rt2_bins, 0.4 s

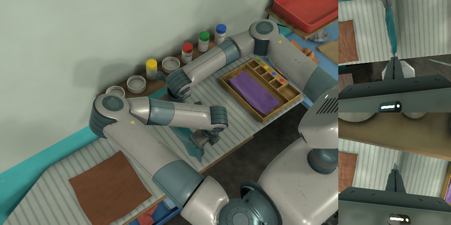R 609 36 171, 22 -4 -97, 4 -100 5, 2. L 417 31 171, 20 -3 -98, 4 -100 4, 2. Base. Camera -20 516 1312, 45 -34 -82, -58 -81 2

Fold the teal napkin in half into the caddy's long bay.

0 125 96 132 124 129 134 253 125 91 131 122 127 134 253 128 128 128
